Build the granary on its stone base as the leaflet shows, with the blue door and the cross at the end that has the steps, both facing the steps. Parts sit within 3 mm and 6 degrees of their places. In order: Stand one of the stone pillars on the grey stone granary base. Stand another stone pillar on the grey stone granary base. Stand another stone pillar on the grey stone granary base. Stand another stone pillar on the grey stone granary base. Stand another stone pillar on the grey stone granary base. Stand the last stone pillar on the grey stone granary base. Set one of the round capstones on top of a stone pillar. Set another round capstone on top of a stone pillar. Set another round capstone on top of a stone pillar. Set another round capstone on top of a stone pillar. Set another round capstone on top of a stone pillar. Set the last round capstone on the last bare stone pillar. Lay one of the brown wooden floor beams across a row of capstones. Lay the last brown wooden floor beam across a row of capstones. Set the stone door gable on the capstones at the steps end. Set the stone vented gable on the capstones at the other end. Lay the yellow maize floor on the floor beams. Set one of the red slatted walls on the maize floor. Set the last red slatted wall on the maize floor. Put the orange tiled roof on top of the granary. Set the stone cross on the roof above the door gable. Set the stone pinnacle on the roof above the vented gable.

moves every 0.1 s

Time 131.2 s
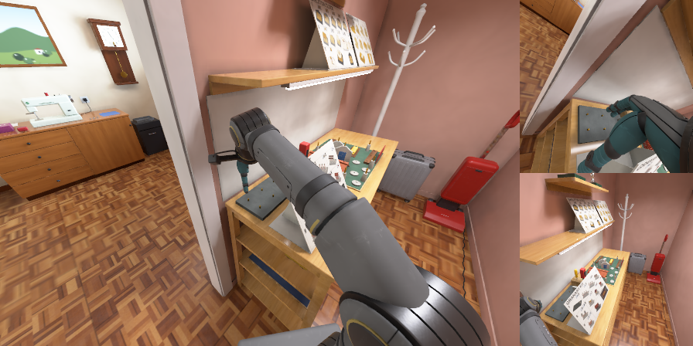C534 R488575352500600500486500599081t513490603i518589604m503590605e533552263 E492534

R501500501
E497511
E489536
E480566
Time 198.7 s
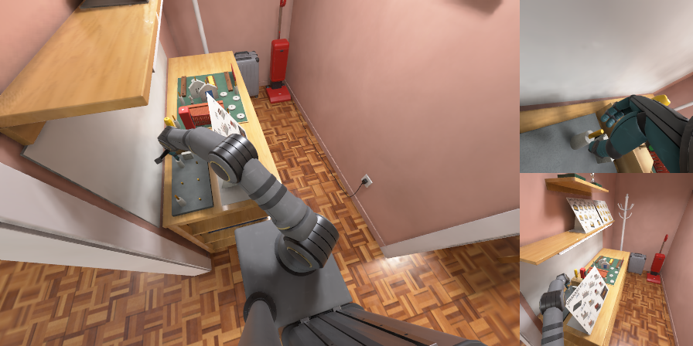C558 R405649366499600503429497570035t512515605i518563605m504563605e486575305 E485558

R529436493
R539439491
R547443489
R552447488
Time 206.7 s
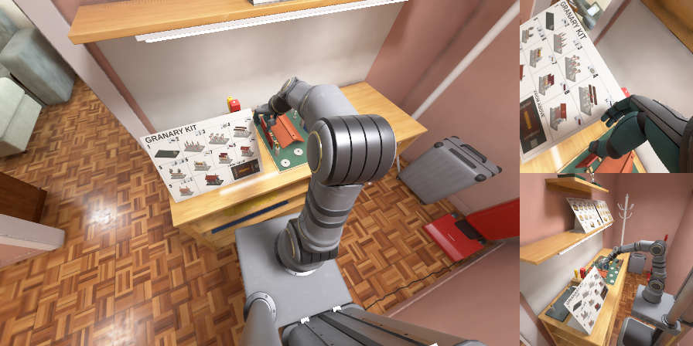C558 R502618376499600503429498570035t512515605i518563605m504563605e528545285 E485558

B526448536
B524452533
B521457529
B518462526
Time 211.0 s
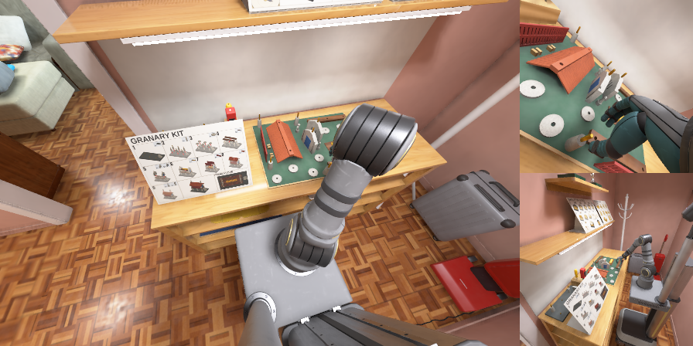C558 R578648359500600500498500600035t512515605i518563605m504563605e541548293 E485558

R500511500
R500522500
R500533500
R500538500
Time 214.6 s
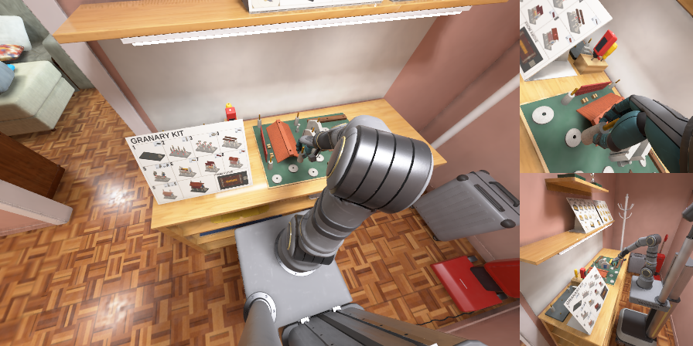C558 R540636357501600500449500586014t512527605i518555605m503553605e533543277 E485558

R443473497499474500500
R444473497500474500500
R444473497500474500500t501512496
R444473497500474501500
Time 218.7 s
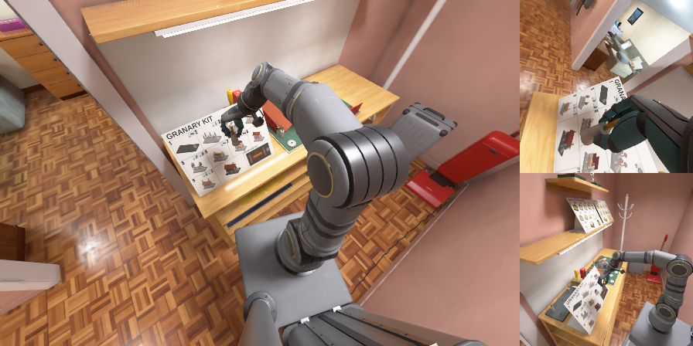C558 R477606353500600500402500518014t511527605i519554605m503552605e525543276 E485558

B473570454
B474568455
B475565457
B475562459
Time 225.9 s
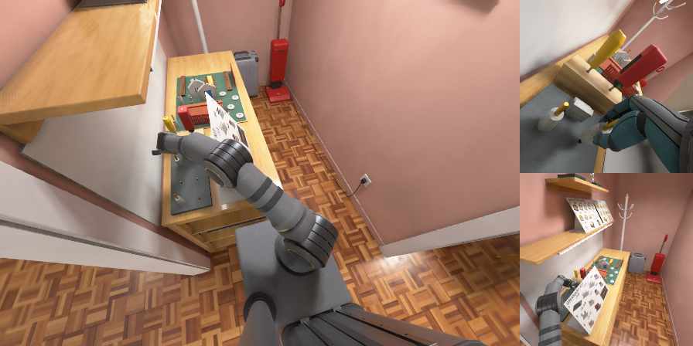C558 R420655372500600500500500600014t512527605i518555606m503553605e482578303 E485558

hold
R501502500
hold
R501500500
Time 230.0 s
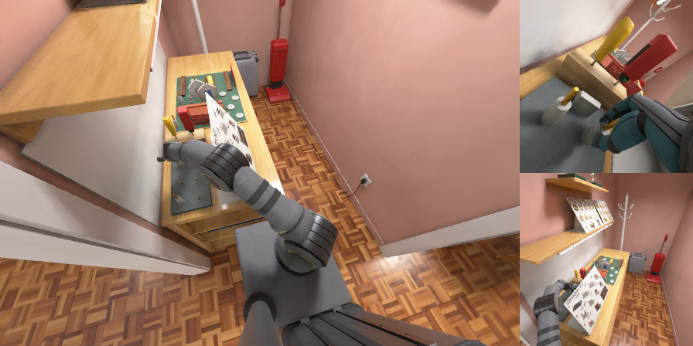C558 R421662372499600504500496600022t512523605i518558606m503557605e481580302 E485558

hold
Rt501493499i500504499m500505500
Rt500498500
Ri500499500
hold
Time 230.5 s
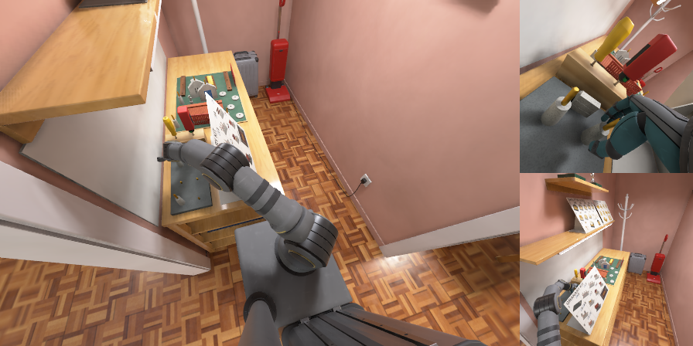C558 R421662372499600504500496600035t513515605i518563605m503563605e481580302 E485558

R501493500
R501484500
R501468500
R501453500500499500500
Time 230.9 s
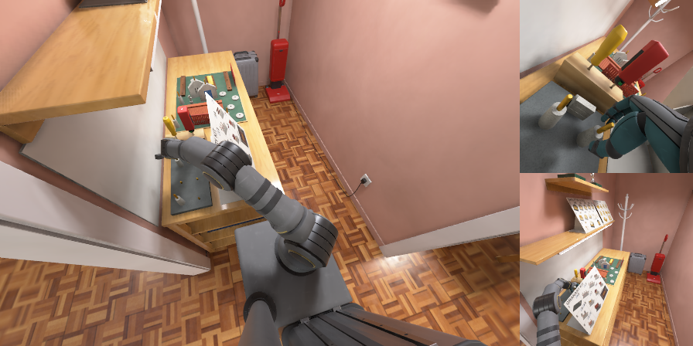C558 R421656371499600504500496600035t513516605i518563606m503563605e482578301 E485558

R503440501500495500500
R507432501499491500500
R513428502499487500500
R519428502499484499500
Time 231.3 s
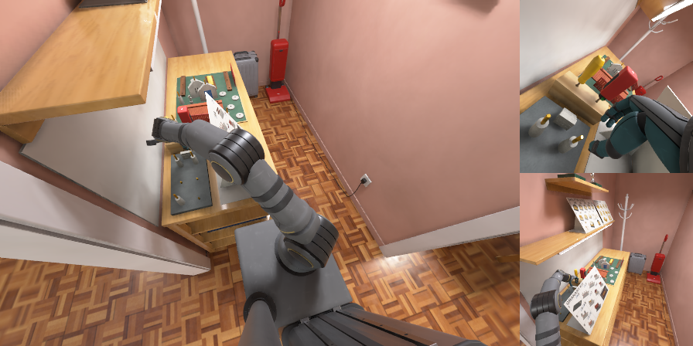C558 R423636372498600504490496599035t513516605i518563606m503563605e489568300 E485558

R527430503499482499500
R535433504499480499500
R542437506500479499500
R548441506500478500500
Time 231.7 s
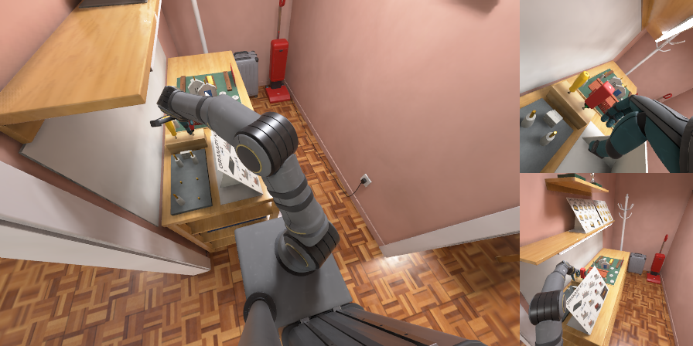C558 R434615373498600503469497595035t513516605i518563606m503563605e502556298 E485558

R551444506499478500500
R553445507499479500500
R553447507499480499500
R553448507499481499500
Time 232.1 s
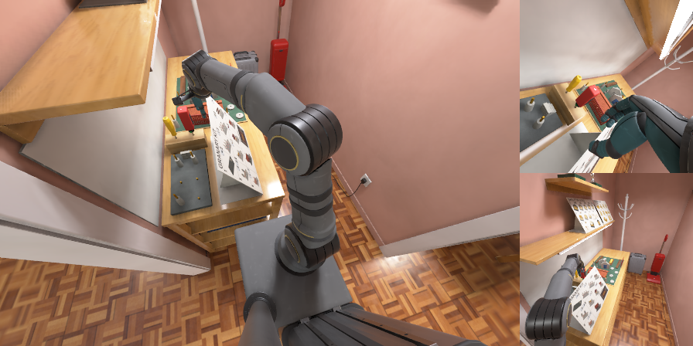C558 R450597375498600502448497586035t513516605i518563606m503563605e516549294 E485558

R549452506499484499500
R543456505500487500500
R532468504500491500500
R519481503
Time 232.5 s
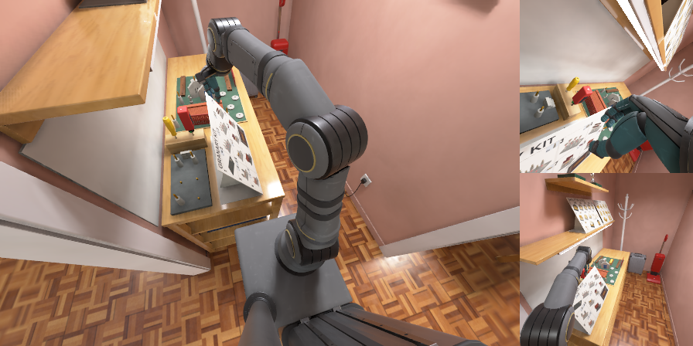C558 R463585376498600502437497577035t513516605i518563606m503563605e522547291 E485558

hold
hold
hold
hold
B500498503
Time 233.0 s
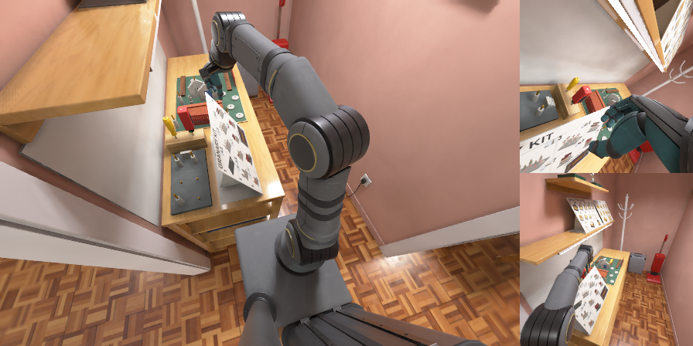C558 R464583377498600502436498577035t513516605i518563606m503563605e523547291 E485558

B500491509
B500482519
B500472529
B500463539
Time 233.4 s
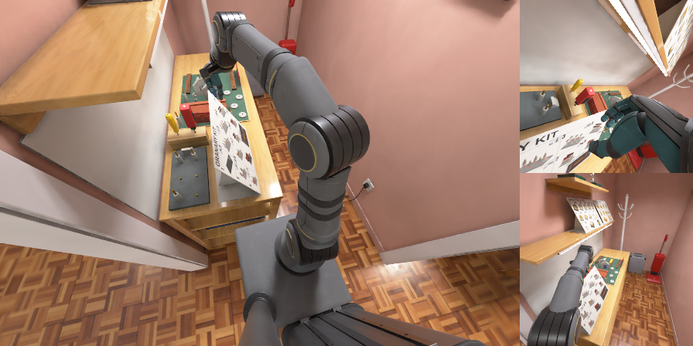C558 R464583377499600501436498577035t513516605i518563606m503563605e524546291 E485558

B501455547
B502448555
B502442561
B502436567
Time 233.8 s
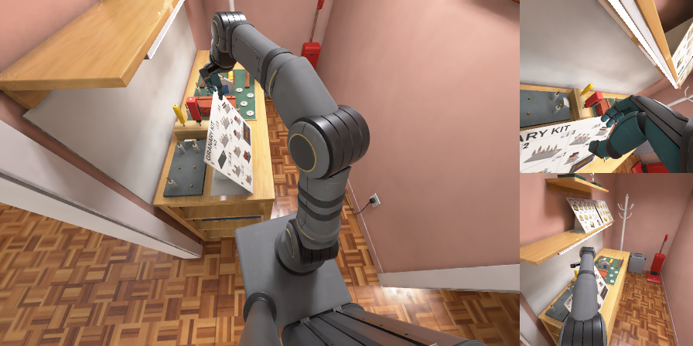C558 R464583377499600501436498577035t513516605i518563606m503563605e521547290 E485558

B503432571
B504429575
B504428576
B503428577
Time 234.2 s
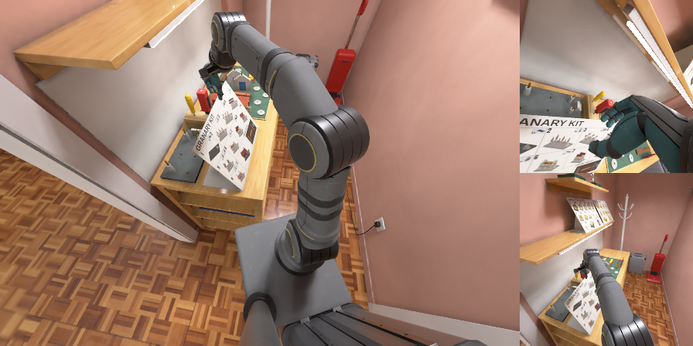C558 R464583377498600502436498577035t513516605i518563606m503563605e523547291 E485558

B503429576
B503430573
B503434569
B503439565
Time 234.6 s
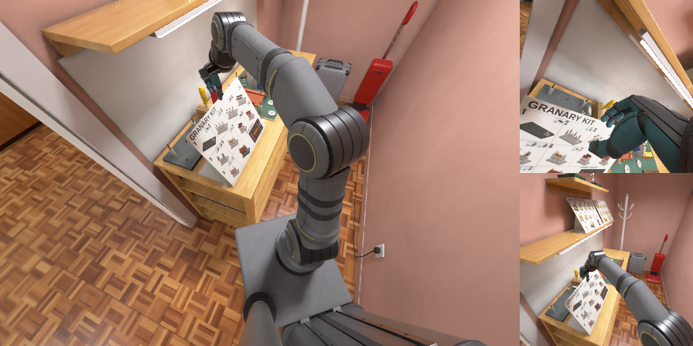C558 R464583377498600502436498577035t513516605i518563606m503563605e522547291 E485558

B502445559
B501451551
B501459543
B501467534
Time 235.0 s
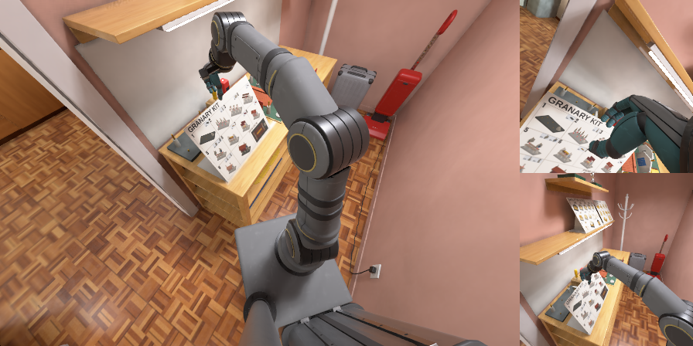C558 R464583377498600502436498577035t513516605i518563606m503563605e521547290 E485558

R499500501 B500476525
B500486515
B500494507
B503494506
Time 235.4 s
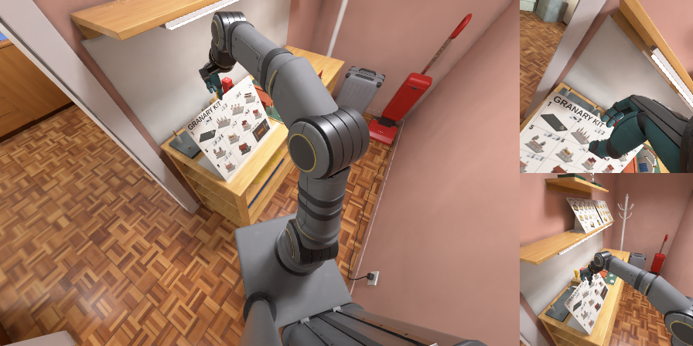C558 R464583377498600501436498577035t513516605i518563606m503563605e523547291 E485558

B507488512
B512479520
B516471528
B520464536
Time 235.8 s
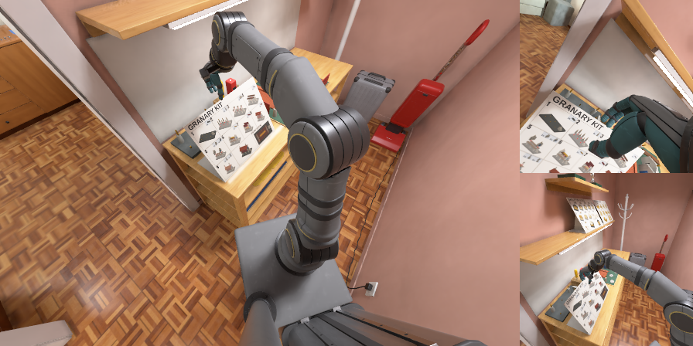C558 R464583377498600502436498577035t513516605i518563606m503563605e522547290 E485558

B524458542
B528452548
B531447553
B533443558
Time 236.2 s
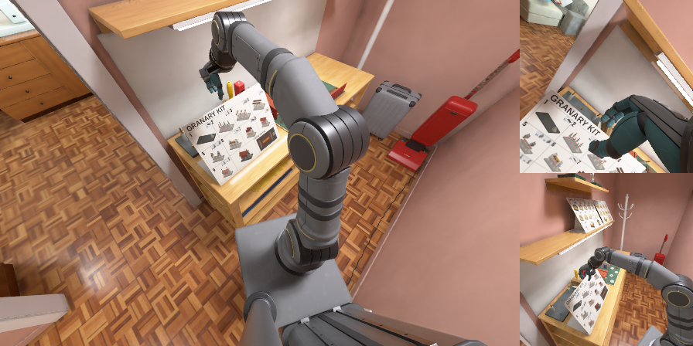C558 R464583377498600502436498577035t513516605i518563606m503563605e521547289 E485558

B535440561
B537438563
B537437563
B537438563
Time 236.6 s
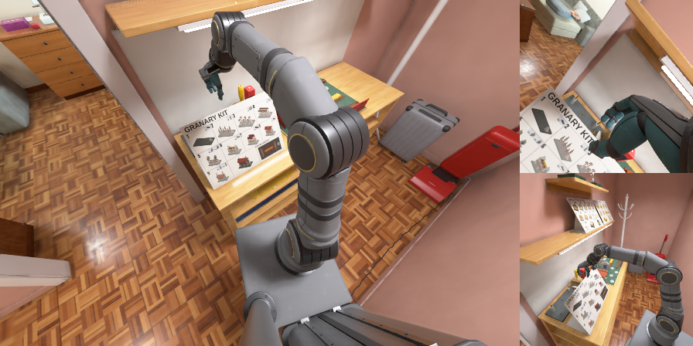C558 R464583377498600501436498577035t513516605i518563606m503563605e521547288 E485558

B536439561
B534442559
B532445555
B529449551
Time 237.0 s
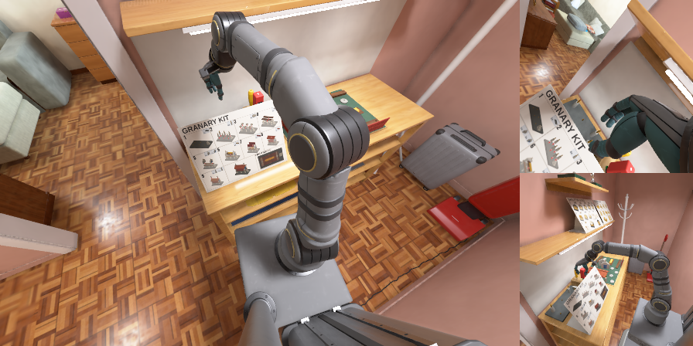C558 R464583377498600501436498577035t513516605i518563606m503563605e521547289 E485558

B526455545
B522461539
B518468532
B514475525
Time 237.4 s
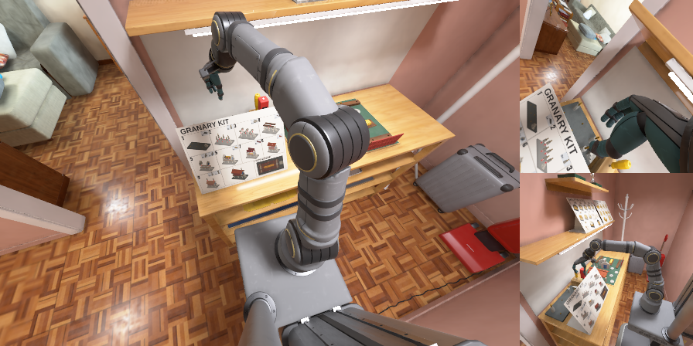C559 R464583377498600501436498577035t513516605i518563606m503563605e522547289 E485558

B509484516
B504492508
hold
hold
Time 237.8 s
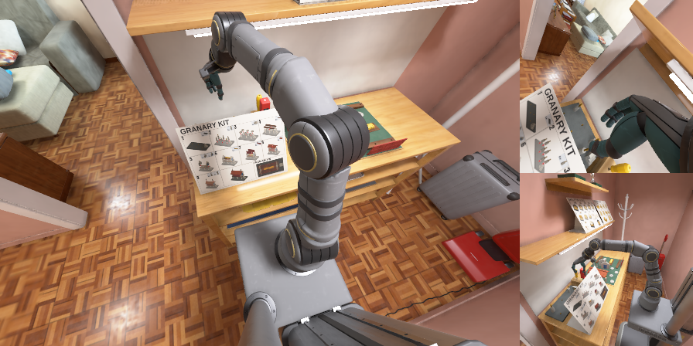C558 R464583377498600501436498577035t513516605i518563606m503563605e523547291 E485558

hold
hold
R515503502500502500500
R531507504500505500500
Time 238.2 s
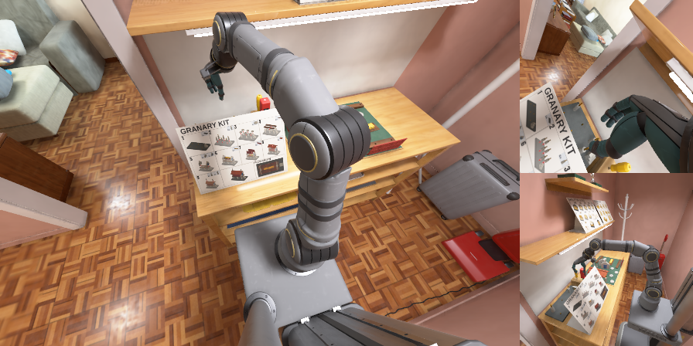C558 R466584377498600501437498577035t513516605i518563606m503563605e523546290 E485558

R549512506500508500500
R560515507500511500500
R566517507500513500500
R569519507499515500500
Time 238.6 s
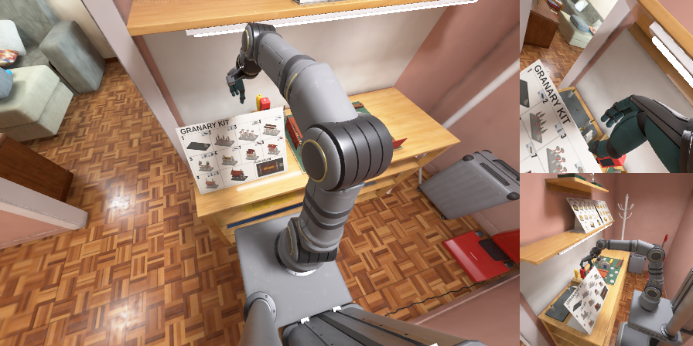C558 R484589379498600502446497584035t513516605i518563606m503563605e526545284 E485558

R570521508499517499500
R569525508499518499500
R567529508499518499500
R565534507500519499500
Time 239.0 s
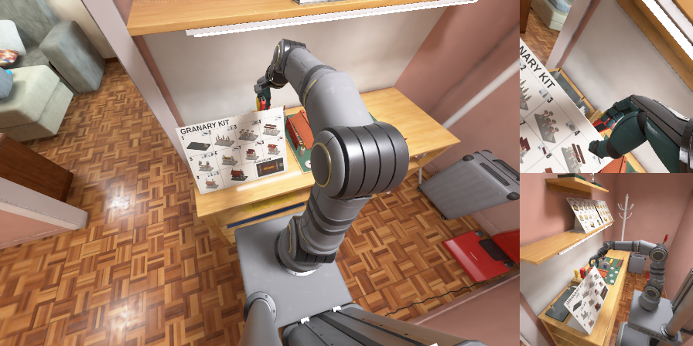C558 R503595381499600501461498592035t513516605i518563606m503563605e529544281 E485558

R563538507500519500500
R560542506500520500500
R558545506499519500500
R556547506499519499500
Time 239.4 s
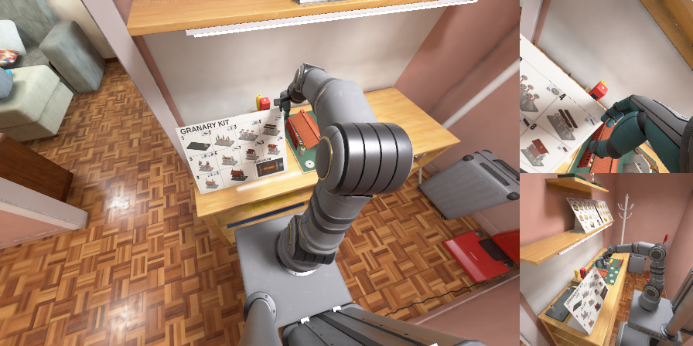C558 R522608383499600501481499598035t513516605i518563606m503563605e530544281 E485558

R554549506499518499500
R553550506500518499500
R551552506500517499500
R548554505500516499500
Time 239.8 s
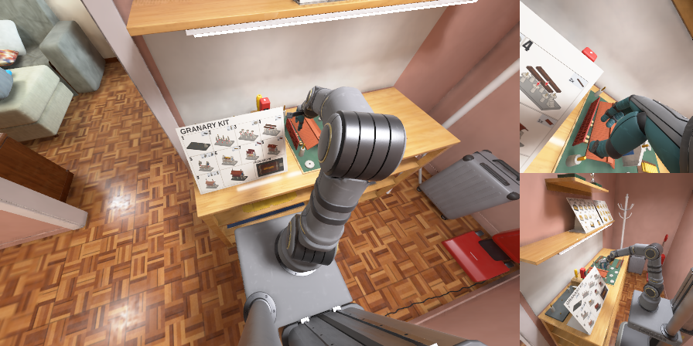C558 R541626385500600500503500600035t513516605i518563606m503563605e532545288 E485558

R541554504500514500500
R533552503500512500500
R522545502500509500500
R513537501500506499500
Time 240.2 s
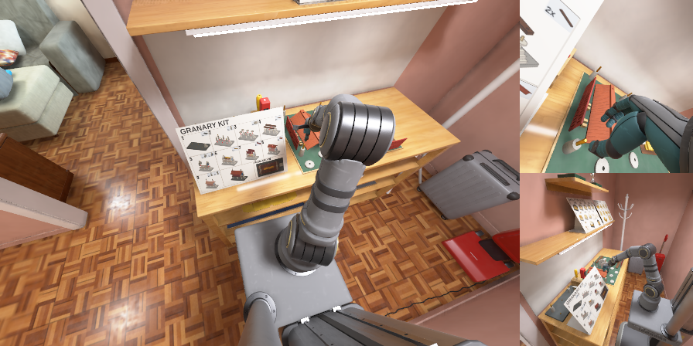C559 R551642386500600500516500599035t513516605i518563606m503563605e536549297 E485558

R506527501
R502518501
R500510501
R500505500
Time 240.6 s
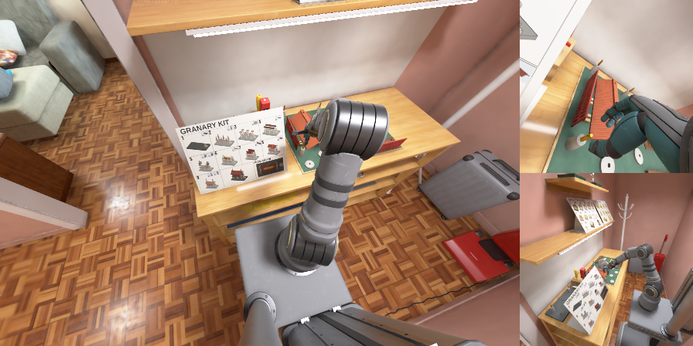C559 R552648387500600500518500598035t513516605i518563606m503563605e537551301 E485558

R500502500
R500501500
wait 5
R500500500
hold
hold
R499511500
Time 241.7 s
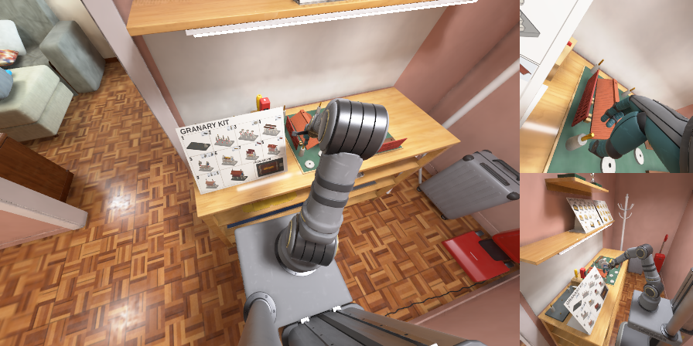C558 R552648386500600500518500598035t513516605i518563606m503563605e537551301 E485558

R499522501
R500533501500500501500
R500537501
R500535500
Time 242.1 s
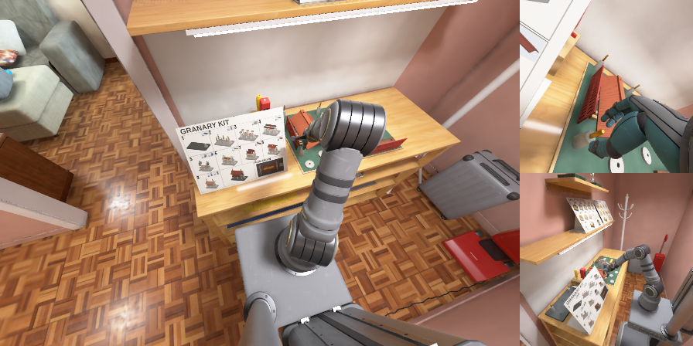C559 R552657387500600500518500598035t513516605i518563606m503563605e539554306 E485558

R500529500
R500519500
R500510500
hold
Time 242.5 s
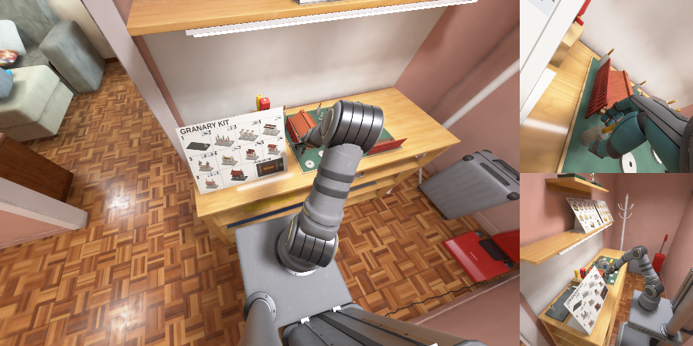C559 R552664386500600500518500598035t513516605i518563606m503563605e542558310 E485558

hold
hold
Rt500504500i500496500m500497500
Rt500506500i500494500m500495500
Ri500494500m500495500
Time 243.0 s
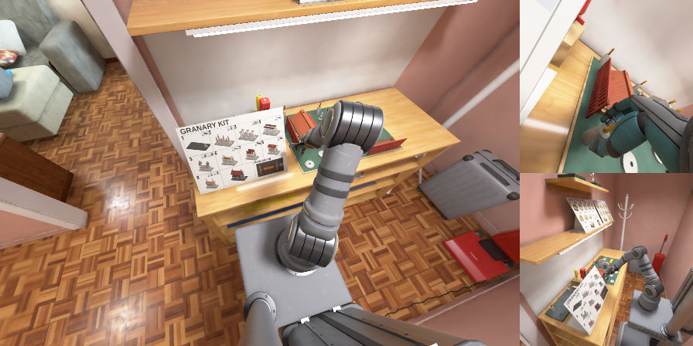C558 R552665386500600500518500598032t513517605i518561606m503562605e542558310 E485558

Rt500505500i500494500m500495500
Rt500505500i500494500m500495500
Rt500505500i500494500m500495500
Rt500505500i500493500m500495500
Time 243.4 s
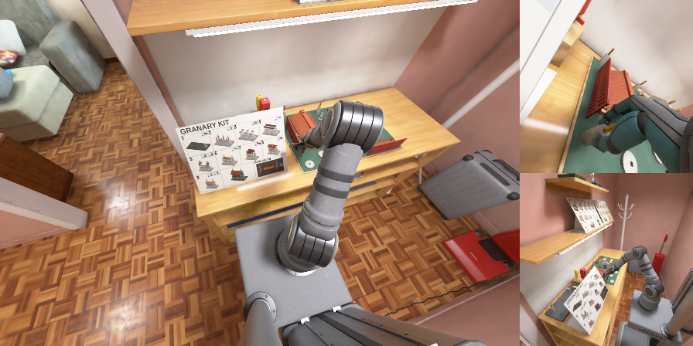C558 R552665386500600500518500598018t513523605i518554606m503555605e542558310 E485558

Rt500500499i500498500m500495500
Ri500499499m500497500
Rt500507498i500494498m500499499
Rt501513498i500492498m500499499
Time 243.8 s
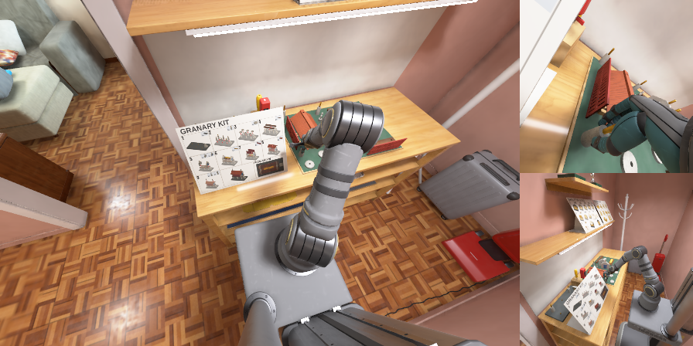C559 R552665386500600500518500598017t513522604i518552606m503552606e542558310 E485558

Rt501512498
R500498500
R500489500m501497499
R499477499
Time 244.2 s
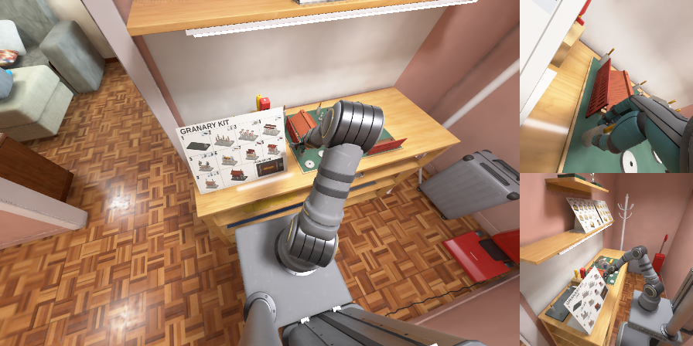C559 R552664386500600500518500598015t513525605i519551606m503553606e542557309 E485558

R492464494500497500500
R483455486500494500500
R472451477500490500500
R464451470500487500500t501511497i499493497
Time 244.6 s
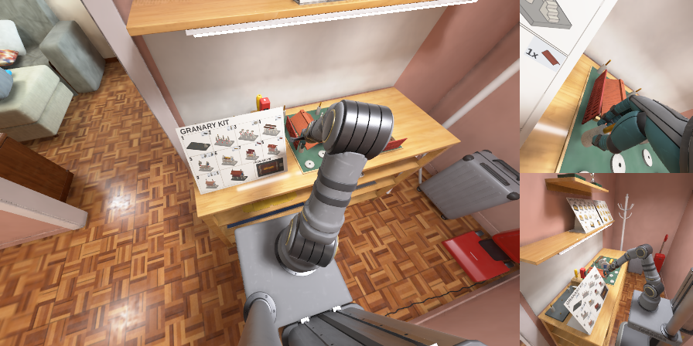C559 R549653384500600501514499599015t513525605i519551606m504553606e538551300 E485558

R458453467499485500500t502512497i499492497m500496498
R454455467499484499500t502513496
R450456472499483499500
R447456477499482500500
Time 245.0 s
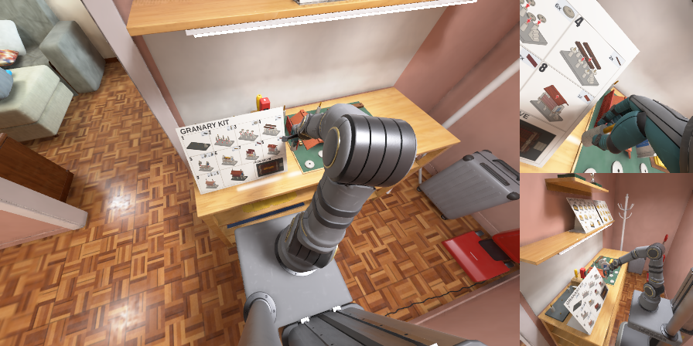C558 R534637373500600501496499600014t513525605i519551606m504553605e533544283 E485558

R445455484499481500500
R443455490499480501500
R442455498500479500500
R441456503500479501500
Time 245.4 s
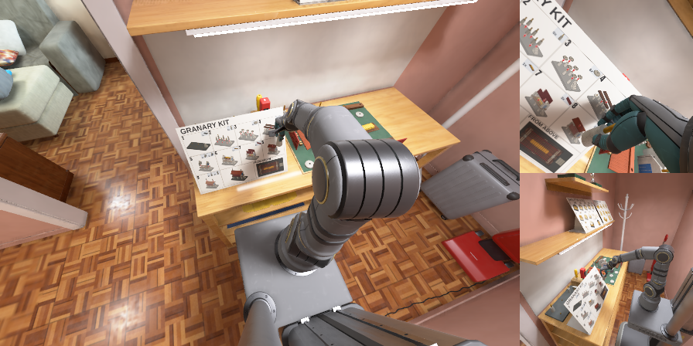C558 R516623369500600500476500597014t513525605i519551606m504553605e527543273 E485558

R441456507500480500500
R442456509499480501500
R442456510499481500500
R442456510500481501500
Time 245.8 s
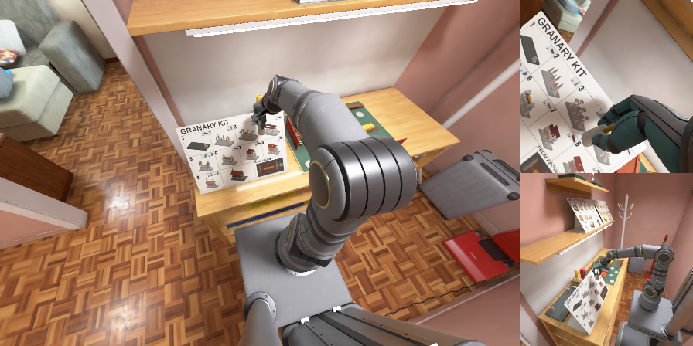C558 R498609371501600500455500589014t513525605i519551606m504553605e527543275 E485558

R442456510500482500500
R442457510500483501500
R443457510500484501500
R445459510500486501500
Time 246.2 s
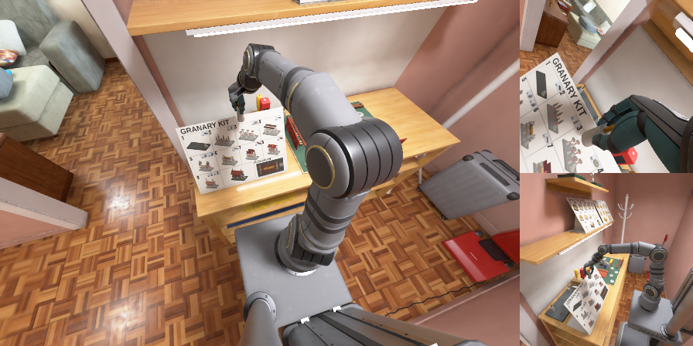C558 R481597374501600500440501580014t513525605i519551606m504553605e528544283 E485558

R451462509501488500500
R459469507500491500500
R472479505
hold
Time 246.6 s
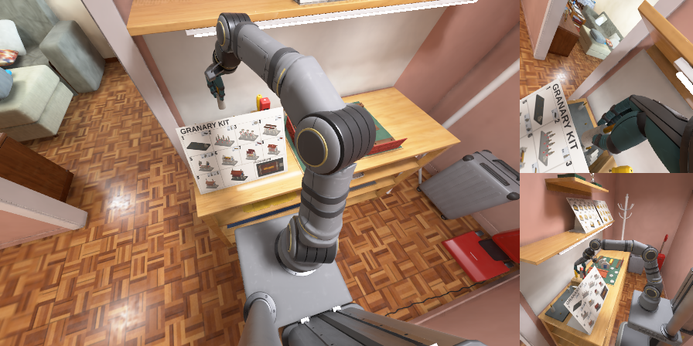C558 R466585376501600500430501572014t513525605i519551606m504553605e526547294 E485558

hold
hold
R501499501501500501500
hold
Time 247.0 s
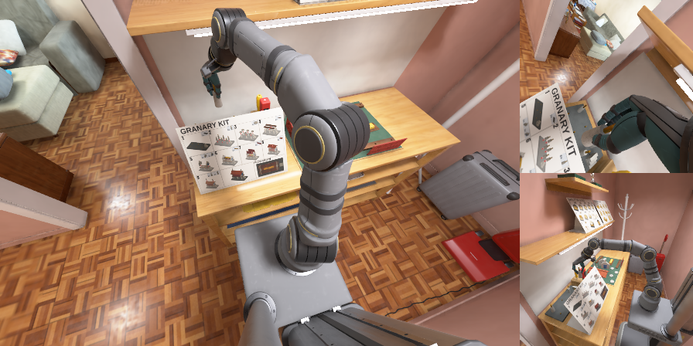C558 R463583376501600500430501571014t513525605i519551606m504553605e525548295 E485558

hold
hold
B499502498
B496507493
